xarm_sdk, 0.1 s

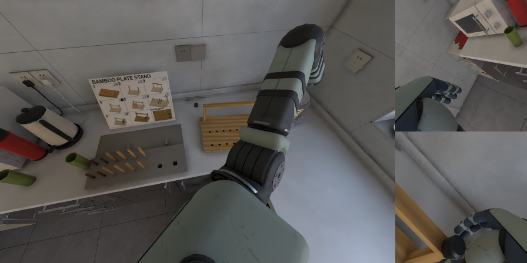R 188 -726 986, 0 0 -100, 71 -70 0, 40, tips 12 13 105, 20 66 105, 5 66 105, -9 34 55. L 410 454 1155, 1 0 -100, -82 -58 -1, 81, tips 13 10 103, 18 -89 104, 3 -89 105, -11 -90 102. Base. Head -48 56. Camera 99 -54 1502, 37 -41 -83, -74 -67 0
right.set_servo_cartesian([188.2, -726.2, 985.9, 179.9, 0.2, 45.2])
right.set_gripper_position(425)
right.move_thumb(12.4, 12.9, 104.6)
right.move_index(19.5, 65.8, 105.4)
right.move_middle(4.8, 65.8, 104.9)
right.move_ring(-8.8, 34.0, 55.2)
left.set_servo_cartesian([410.2, 454.3, 1155.3, -179.7, 0.0, -54.7])
left.set_gripper_position(850)
left.move_thumb(12.7, 10.3, 103.3)
left.move_index(17.7, -89.0, 104.3)
left.move_middle(3.3, -89.5, 105.3)
left.move_ring(-10.6, -90.1, 102.1)
base.move(0.0, 0.0, 0.0)
head.move(-48.0, 56.5)

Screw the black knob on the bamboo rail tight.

right.set_servo_cartesian([186.9, -726.6, 984.7, 180.0, 0.2, 62.7])
right.set_gripper_position(336)
right.move_thumb(12.5, 18.9, 104.6)
right.move_index(19.5, 60.8, 105.4)
right.move_middle(5.8, 60.8, 104.9)
right.move_ring(-8.8, 34.0, 55.3)
left.set_servo_cartesian([410.4, 454.3, 1155.2, -179.7, 0.0, -54.7])
base.move(0.1, 0.0, 0.0)
head.move(-47.8, 56.5)
